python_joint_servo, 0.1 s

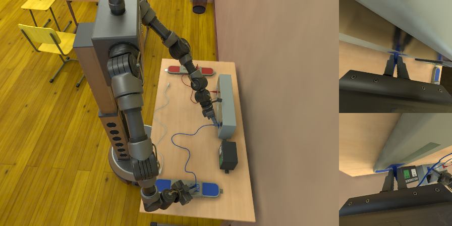R joints 17 56 -112 48 60 18 90, 353 -544 47, 74 38 -55, -45 89 0, 10. L joints 48 -11 -101 42 -13 -19 -59, 547 -159 59, 42 -48 -77, -13 -87 47, 10. Torso joints 927. Base. Camera 198 -904 1248, 4 58 -81, 100 -8 0
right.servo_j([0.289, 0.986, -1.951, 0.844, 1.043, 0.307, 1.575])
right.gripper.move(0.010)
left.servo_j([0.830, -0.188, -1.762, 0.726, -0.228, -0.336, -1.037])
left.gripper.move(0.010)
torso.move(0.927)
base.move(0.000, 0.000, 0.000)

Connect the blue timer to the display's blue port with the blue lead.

right.servo_j([0.288, 0.989, -1.952, 0.849, 1.046, 0.305, 1.573])
right.gripper.move(0.000)
left.servo_j([0.830, -0.186, -1.763, 0.732, -0.226, -0.340, -1.037])
left.gripper.move(0.000)
